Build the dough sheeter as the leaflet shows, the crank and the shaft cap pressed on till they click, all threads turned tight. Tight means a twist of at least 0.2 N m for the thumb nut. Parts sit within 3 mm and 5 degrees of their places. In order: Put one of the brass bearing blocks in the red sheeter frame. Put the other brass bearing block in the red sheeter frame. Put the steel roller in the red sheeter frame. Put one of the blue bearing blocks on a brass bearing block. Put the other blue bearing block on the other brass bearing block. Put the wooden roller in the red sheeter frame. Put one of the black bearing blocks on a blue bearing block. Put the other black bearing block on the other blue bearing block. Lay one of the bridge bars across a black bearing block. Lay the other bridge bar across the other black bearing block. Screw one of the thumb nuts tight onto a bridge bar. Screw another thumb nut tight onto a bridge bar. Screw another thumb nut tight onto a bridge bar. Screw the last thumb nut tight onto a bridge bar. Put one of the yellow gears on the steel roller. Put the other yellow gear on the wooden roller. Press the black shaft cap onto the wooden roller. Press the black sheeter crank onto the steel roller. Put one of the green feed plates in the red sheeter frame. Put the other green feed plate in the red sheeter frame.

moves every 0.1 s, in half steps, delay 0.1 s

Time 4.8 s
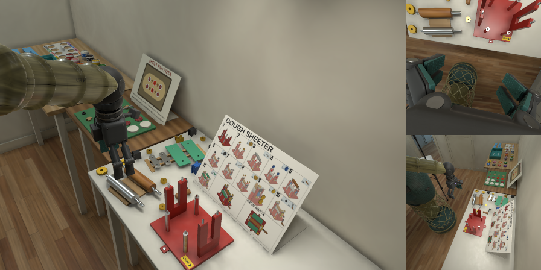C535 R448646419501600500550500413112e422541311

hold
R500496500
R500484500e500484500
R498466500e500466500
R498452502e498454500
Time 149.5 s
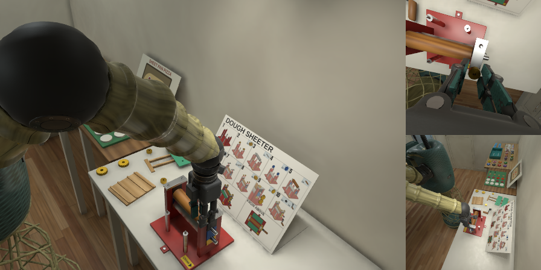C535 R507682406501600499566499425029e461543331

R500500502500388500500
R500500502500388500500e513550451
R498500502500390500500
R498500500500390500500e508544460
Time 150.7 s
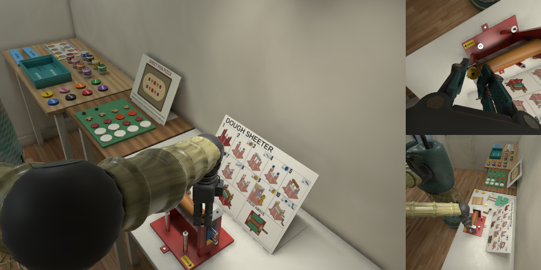C535 R507682405501600500499500600029e467569307

R500500500500464500500
hold
R498500502500500500500
R498498502500500500486
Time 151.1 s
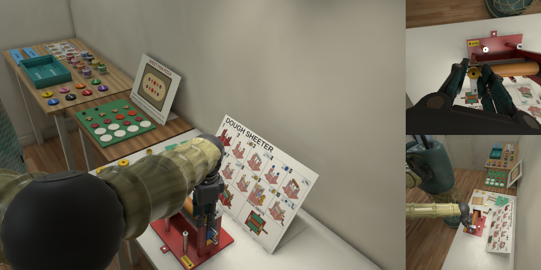C535 R507682405501600500473500596029e467571305

R498500502500528500500e495466522
R500500502500570500500
R498498502500598500500
R498498502500608500500
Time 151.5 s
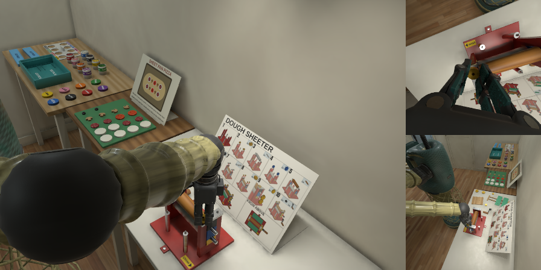C535 R507682405501600500506500600021e466566309

R498498502500608500500
R498498502500608500500e492458534
R498498502500608500500
R498500502500610500500e492458540
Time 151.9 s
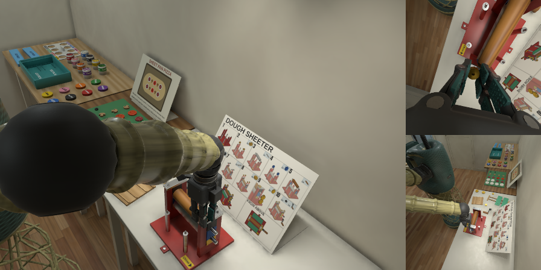C535 R507682405501600500576499565021e465557315

R498500502500612500500
R498500502500614500500e487452551
R498500502500612502500
R498500502500612502500
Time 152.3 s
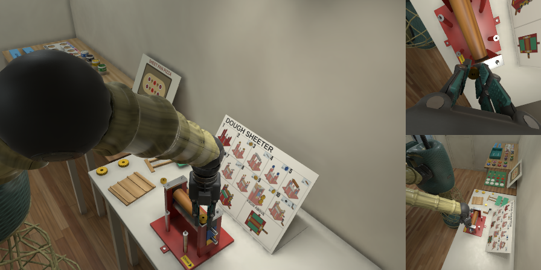C535 R507682405501600500599499488021e462547325

R498500502498614502500e484448571
R498500502498612500500
R498500502498612500500e480452581
R496500502498612500500
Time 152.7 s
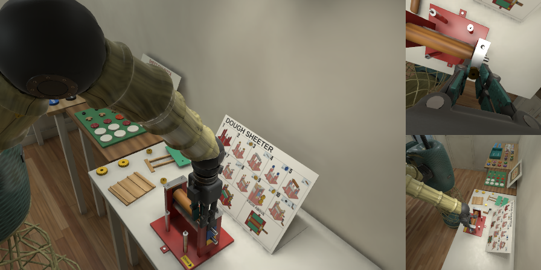C535 R507682405501600500558500418021e459537339

R496500502500614500500
R496500502500612500500e479462591
R496500502498612502500
R498500502498612502500e481474591
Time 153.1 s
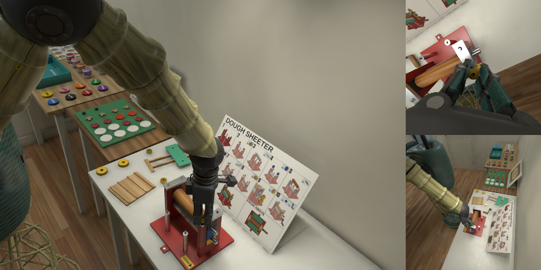C535 R507682405501600501478501402021e454528357

R498500502498578500510
R498500502498494500508
R498500500498420500500e515518441
R500502496500390500500
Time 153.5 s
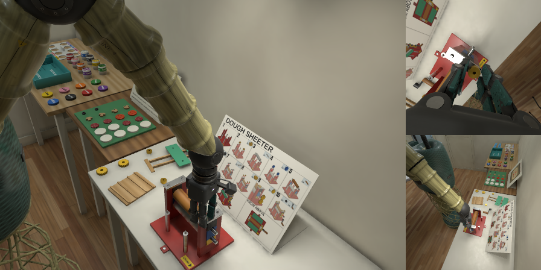C535 R507682406501600500454500411029e452525368

R500500498500386500500
R500498502500388500500
R498498504500388500500e523544409
R500500502500388500500
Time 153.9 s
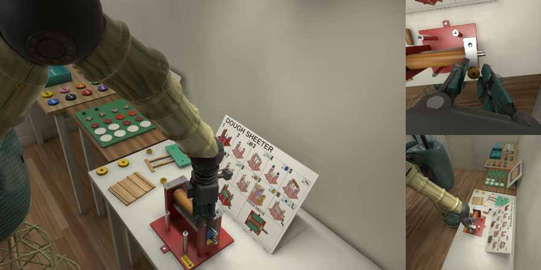C535 R507682406501600500545499411029e457534345

R500500498500388500500e522552417
R500500500500388500500
R500498502500388500500e518554429
R498498504500388500500
